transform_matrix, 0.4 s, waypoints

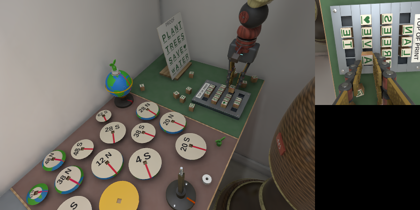R 296 -312 79, 0 0 -100, 93 -37 0, 21. Base. Camera 438 338 602, 21 -66 -72, -97 -21 -8
matrix: 0.373 0.928 -0.001 0.296 0.928 -0.373 -0.001 -0.312 -0.001 -0.001 -1.000 0.079; gripper: 0.021
base: 0.000 0.000 0.000

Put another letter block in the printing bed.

matrix: 0.373 0.928 0.000 0.296 0.928 -0.373 -0.001 -0.312 -0.001 0.000 -1.000 0.061; gripper: 0.013
base: 0.001 0.000 0.000
